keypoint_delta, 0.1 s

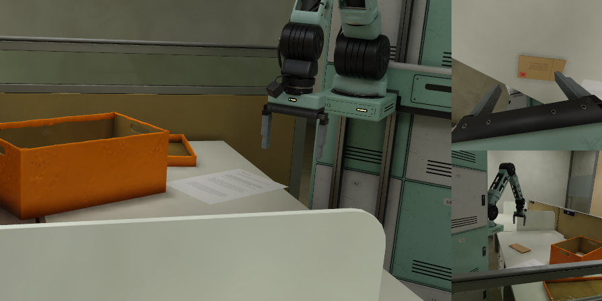R 166 360 1441, 0 100 0, -89 0 45, 110. Camera 596, 2 25 97, 100 -7 0

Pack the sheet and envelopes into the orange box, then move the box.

R500500500
